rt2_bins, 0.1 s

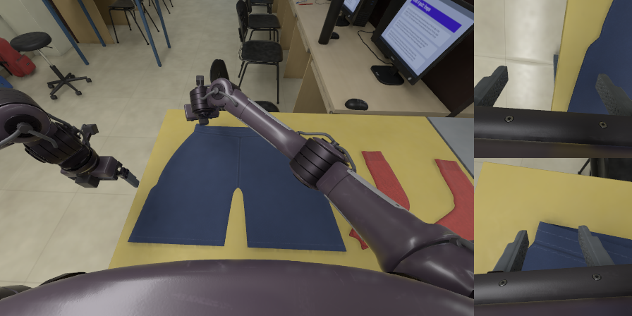R 674 141 230, 56 20 -80, 25 -97 -7, 62. L 379 361 246, 9 0 -100, 0 -100 0, 110. Base. Head 0 55. Camera 128 3 738, 57 0 -82, 0 -100 0

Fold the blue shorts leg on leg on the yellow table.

0 127 131 129 125 127 127 112 128 128 128 128 128 128 0 128 128 128 128 128
